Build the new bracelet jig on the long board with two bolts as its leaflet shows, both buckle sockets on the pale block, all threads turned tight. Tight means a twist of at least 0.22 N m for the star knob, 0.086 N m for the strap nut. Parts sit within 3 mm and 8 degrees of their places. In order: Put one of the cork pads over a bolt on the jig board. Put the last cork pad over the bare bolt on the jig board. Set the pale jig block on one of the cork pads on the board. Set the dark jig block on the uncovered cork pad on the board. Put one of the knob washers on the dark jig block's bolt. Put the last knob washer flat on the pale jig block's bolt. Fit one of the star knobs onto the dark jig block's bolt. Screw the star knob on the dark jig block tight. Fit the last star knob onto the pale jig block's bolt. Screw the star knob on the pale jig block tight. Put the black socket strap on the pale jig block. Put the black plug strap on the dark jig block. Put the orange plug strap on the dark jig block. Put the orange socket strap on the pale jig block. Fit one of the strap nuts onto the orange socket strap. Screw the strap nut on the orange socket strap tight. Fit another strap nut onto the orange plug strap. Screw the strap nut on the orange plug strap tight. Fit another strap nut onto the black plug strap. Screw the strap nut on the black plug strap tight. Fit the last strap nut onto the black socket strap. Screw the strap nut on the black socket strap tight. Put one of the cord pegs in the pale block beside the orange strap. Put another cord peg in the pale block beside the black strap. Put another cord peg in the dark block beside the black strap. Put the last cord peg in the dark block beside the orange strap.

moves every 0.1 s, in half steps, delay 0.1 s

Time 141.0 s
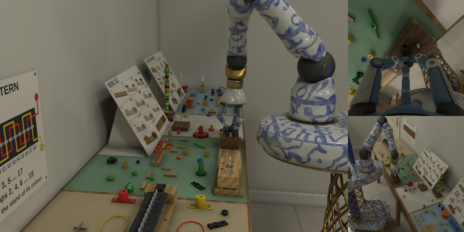C516 R552603585494600497597505477013t500485646i512506646m488506646e555482530

R500500500500564500500
hold
hold
hold
R498498501501500493500t500507496i490496495m510494494
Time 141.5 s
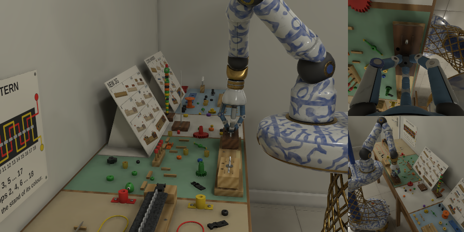C516 R552603585494600500581505442013t500485646i512507646m487507646e554484526

R498492501500498487500t500499500i500499500m501500500
R498480501500484491500i501500500m499500500
R499470503501466497500t500499500i501500500m499500500
R500478500500434500500t500498500i501500499m499501499
R500494500499406498500t500498500i503502500m498502500
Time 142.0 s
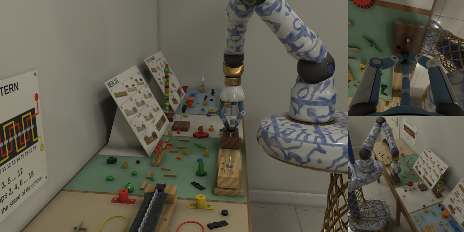C516 R552599585500600500591500459016t500483646i514507646m486507646e558481524

R500498500499394498500m497502500
R500498500500392500500t500499501
R500500500500392500500m499501500
R500500500498394501500t500499500i501501500
R500500500498394501500t500499500
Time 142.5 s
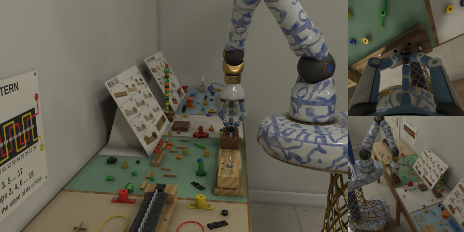C516 R552599585500600500582500557022t500481647i516509646m483509646e565472536

R500500500500394500500e523480534
R500498500500392500500
R500498500500392500500
R500500500500392500500m499501500
R500500500500392500500
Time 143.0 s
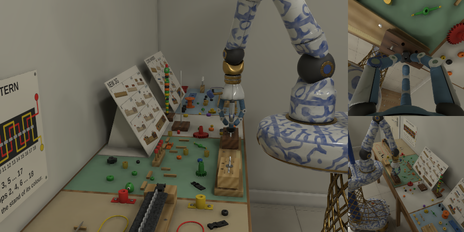C516 R552598585500600500493500600023t500480646i517510646m483509646e572467545

R500500500498394501500e515492526
R500500500497394499500
R500498500499392498500
R500498500500392500500
R500500500500392500500
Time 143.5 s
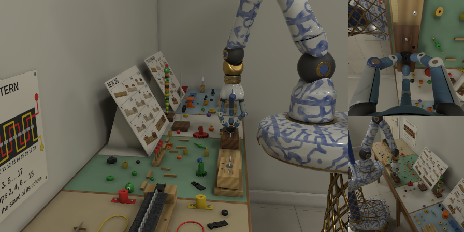C516 R552598585500600500410500544024t500480646i517510646m482510646e577465552

R500500500500394500500
R500500500500392500500
R500500500500392500500
R500500500500394500500
R500500500500394500500
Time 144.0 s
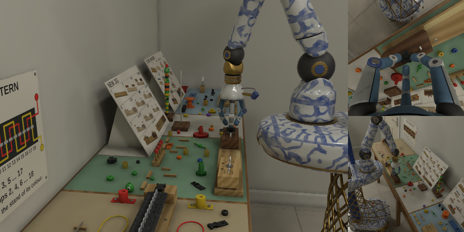C516 R552598585500600500416500445024t500480646i517510646m482510646e580464559

R500500500500392500500
R500498500500392500500e506498513
R500498500500392500500
R499500498500392500500
R500500500500394500500
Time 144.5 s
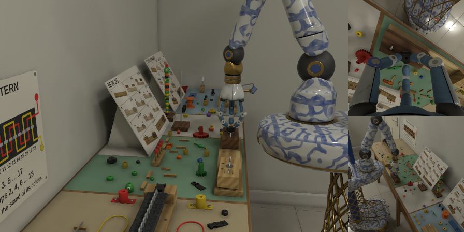C516 R552598585500600500505500400024t500480646i517510646m482510646e583464563

R500500500500392500500
R500500500498394501500e517502527
R500502500498400501500e521504539
R500514500500440500500e505508538
R500526500500488500500e487514533
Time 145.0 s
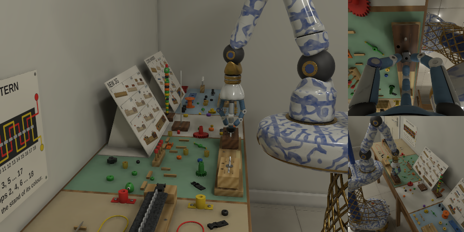C516 R552599585500600500585500448024t500480646i517510646m482510646e586465571

R499520498500544500500e488510517
R502506499500590500500
R500498500500608500500
R498500501500610500500
R500500500500610500500
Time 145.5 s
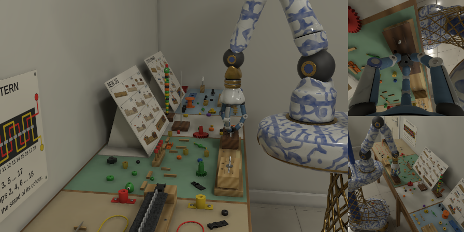C516 R552602585500600500537500407025t500480647i519509647m483511646e583466571

R502500499500612500500
R500500500499612498500i498501500m500499501
R500500500499610498500m500499500
R500500500502608499500i498501500
R500500500502610499500i497501500
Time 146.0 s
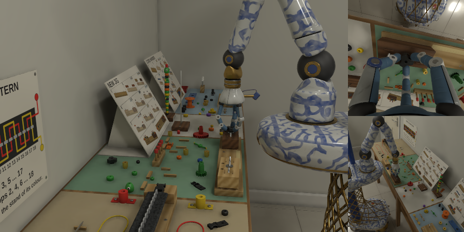C516 R552602585500600500437500423025t500480647i518510647m482510647e579466565

R500500500500610500500t500501500
R500500500500610500500
R500500500500612500500i498501499
R500500500500610500500e481504474
R500500500500610500500m501500500
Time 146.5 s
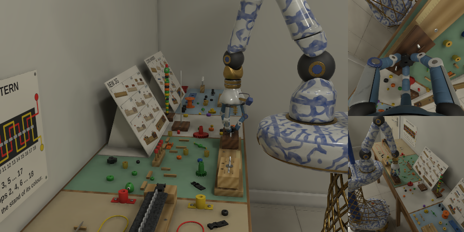C516 R552602585500600500402500518025t500480647i517510647m482510646e575466559

R500500500500610500500
R500500500500610500500
R500500500500610500500
R500500500502608499500
R500500500502610499500
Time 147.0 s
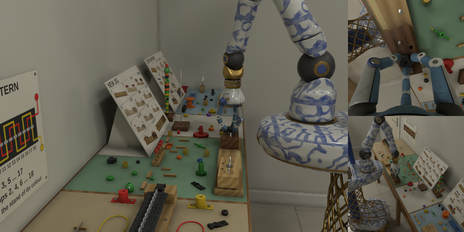C516 R552603585500600500468500595025t500480647i517511647m483511647e571468552

R500500500500610500500t500501499m500499500
R501500502500610500500i498500499
R501500502500610500500m500498500e478514464
R500500500502610499500
R500500500502610499500i499500500m500499500
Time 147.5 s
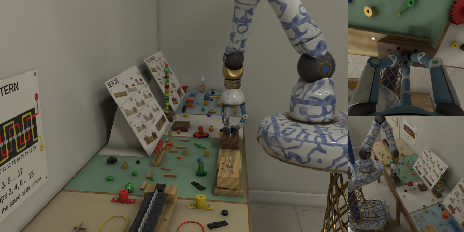C516 R552603585500600499567500574024t500480646i517510646m482510647e565472543

R502500499500610500500
R502500499500610500500t500501500i499499500m501500500
R500500500502612499500
R500500500502610499500
R500500500500602500500
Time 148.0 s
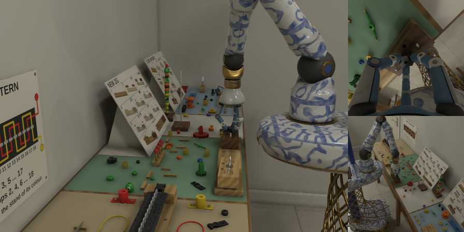C516 R552603585500600500597500477025t500480647i518510647m483511647e559478533

R501500502500562500500
R501500502502520499500m501499499
Ri498500500m501498499
R500500500500500500500
R500498500500496500500
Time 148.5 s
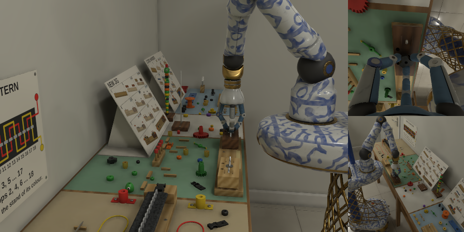C516 R552603585500600500581500442024t500480647i517510647m483510647e557480530

R500484500500484500500e513490494
R500472500500466500500e525480497
R500480500500434500500i500500499e528474513
R500494500498406501500i501500500m499500500e528474531
R500500500500394500500t500499500
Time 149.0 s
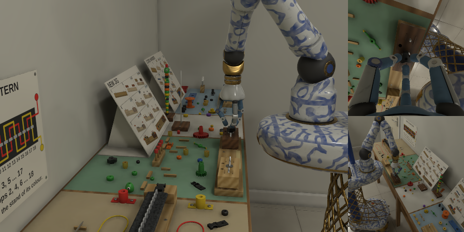C516 R552599585500600500597500477022t500481646i516510646m483509646e563474533

R500500500500392500500
R500498500500394500500m500501500
R501498502500392500500
R500500500500392500500
R500500500499394498500
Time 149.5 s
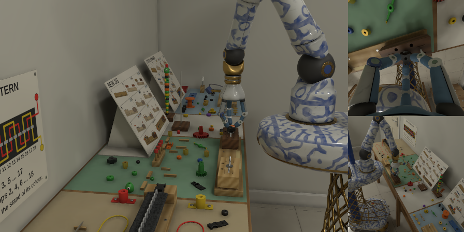C516 R552599585500600500569500572024t500480646i517510647m483510646e571468544

R500500500499394498500
R500500500498392501500
R500498500498392501500
R500498500500394500500
R499500498500392500500
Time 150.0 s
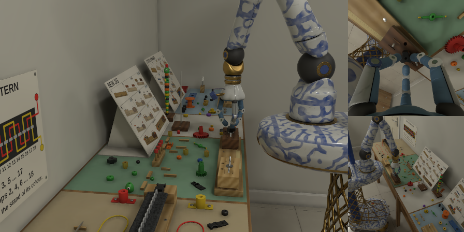C516 R552599585500600500472500596024t500480646i517510647m483510646e576465552

R500500500500392500500
R500500500499394498500
R500500500497394499500e506498517
R500500500498394501500
R500500500500394500500
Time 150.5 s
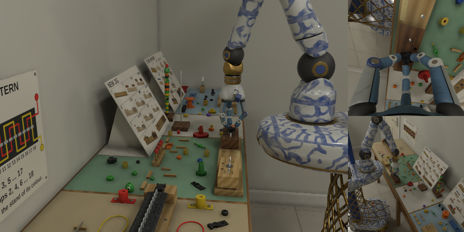C516 R552599585500600500403500525024t500480646i517510647m483510646e579464557

R500498500500394500500
R500498500500392500500
R500500500500392500500
R500500500500394500500
R500500500500394500500
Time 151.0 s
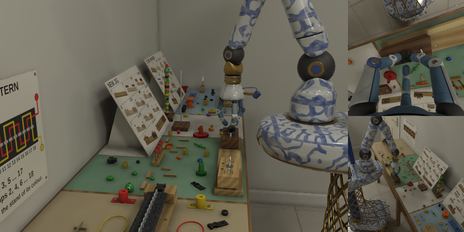C516 R552599585500600500430500429024t500480646i517510647m483510646e582464563

R500500500500394500500
R500500500500392500500
R500500500498392501500
R500500500498392501500
R500498500500394500500
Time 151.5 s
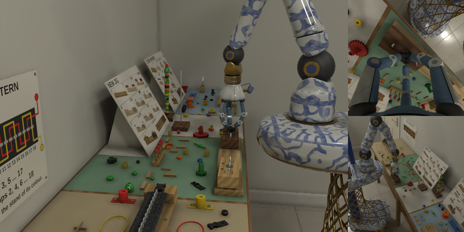C516 R552599585500600500526500403024t500480646i517510647m483510646e585464568

R499498498500394500500
R500502500500402500500e513502527
R500516500500440500500
R500526500499488503500e486514531
R500518500500546500500e486508513
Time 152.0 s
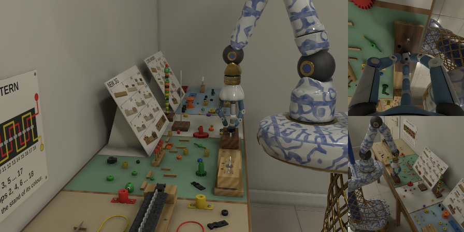C516 R552601585501600500587499450024t500480646i517510647m483510646e586466575

R502506499500590500500e486502489
R499500498500606500500
R500500500500612500500
R500500500500610500500t500501500i499502499m500499500
R500500500502610499500i498502499
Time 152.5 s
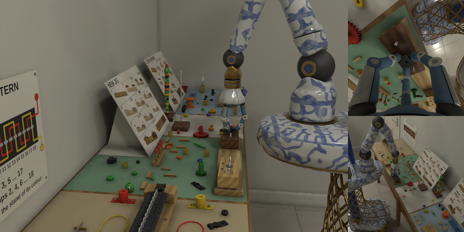C516 R552603585500600500517500401025t500479647i518509647m482511646e582466571

R500500500501612497500
R500500500500612500500t500501500i498502500
R500500500500608500500m501499500
R500500500500608500500i498502500
R500500500500610500500t500501500
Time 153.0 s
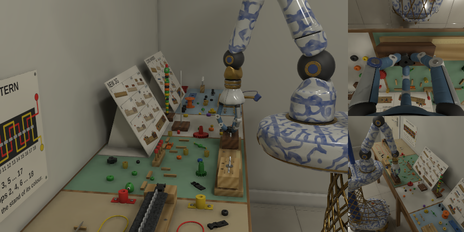C516 R552603585500600500422500438025t500480647i518510647m482510647e579466565

R500500500500610500500
R500500500500610500500i498501500m501499500
R500500500500610500500
R500500500500608500500t500501499i498500500
R500500500500610500500e482506471
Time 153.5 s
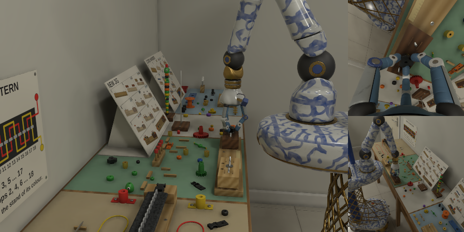C516 R552603585500600500408500539025t500480647i517511647m482510647e575466559

R500500500500610500500
R500500500500608500500i498500499
R500500500500608500500t500501500m501498499
R500500500500610500500
R500500500500612500500
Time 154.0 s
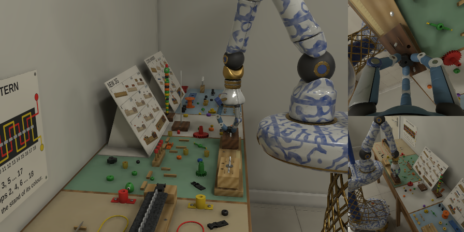C516 R552603585500600500488500599024t500480647i517511647m483510647e570468552

R500500500502610499500i498499499
R500500500502610499500
R500500500500608500500
R500500500500610500500
R500500500500610500500e474520459
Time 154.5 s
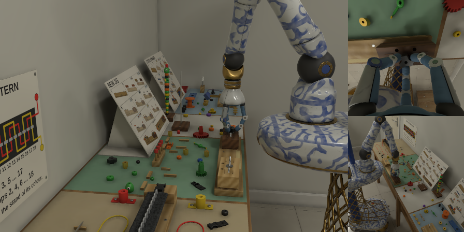C516 R552603585500600500581500558024t500480647i517510646m483510647e565472543

R500500500500610500500
R500500500502610499500i499500500
R500500500502610499500
R500500500500602500500
R500500500500562500500i499499500
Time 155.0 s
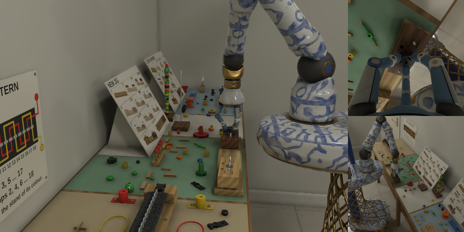C516 R552603585500600500591500458024t500480647i517510647m483510647e558478533

R500500500500522500500
hold
hold
R501484502500484500500
R501472502500464500500t500501499m501498499
